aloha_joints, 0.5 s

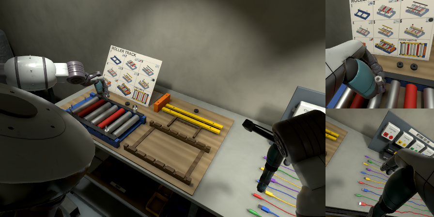R joints 105 59 -45 126 -111 102 -126, 635 -256 320, 0 0 -100, 100 0 0, 119, tips 21 -14 152, 30 130 154, 6 130 155. L joints 81 102 -59 117 60 -52 86, 614 619 140, 26 -22 -94, -67 -75 -1, 9, tips 21 -43 152, 30 -71 154, 6 -73 154. Torso joints 413. Base. Camera 128 -288 795, 59 55 -59, 72 -70 6
[1.410, 1.772, -1.027, 2.036, 1.044, -0.912, 1.498, 0.07, 0.021, -0.043, 0.152, 0.030, -0.071, 0.154, 0.006, -0.073, 0.154, 1.825, 1.038, -0.785, 2.193, -1.931, 1.772, -2.196, 1.00, 0.021, -0.014, 0.152, 0.030, 0.130, 0.154, 0.006, 0.130, 0.155, 0.413, 0.000, 0.000, 0.000]

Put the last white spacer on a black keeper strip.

[1.442, 2.096, -1.196, 2.084, 1.485, -0.560, 0.920, 0.00, 0.024, -0.058, 0.148, 0.030, -0.059, 0.150, 0.006, -0.068, 0.152, 1.826, 1.037, -0.786, 2.193, -1.932, 1.773, -2.197, 1.00, 0.021, -0.014, 0.152, 0.030, 0.130, 0.154, 0.006, 0.130, 0.155, 0.412, 0.000, 0.000, 0.000]
